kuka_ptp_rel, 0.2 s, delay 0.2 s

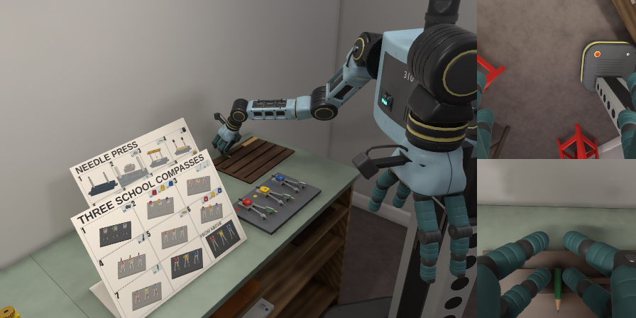R joints 12 34 11 65 14 -59 122, 491 -606 51, 33 -39 -86, -76 -65 0, 11, tips 19 -14 131, 19 13 131, -19 13 131, -19 -13 131. L joints 20 120 -6 105 -59 97 -80, 352 447 468, 0 0 -100, 0 -100 0, 112, tips 19 66 131, 19 -66 131, -19 -66 131, -19 66 131. Torso joints 793. Base. Camera 622 794 814, -12 -85 -51, -98 17 -5

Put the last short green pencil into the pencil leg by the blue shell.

R: PTP_REL {A1 -1.55, A2 0.43, A3 -0.66, A4 1.62, A5 0.76, A6 -0.05, A7 1.30}
R: GRIP(12.3)
L: PTP_REL {A1 0.04, A2 0.03, A3 0.03, A4 -0.02, A5 0.04, A6 0.06, A7 -0.01}
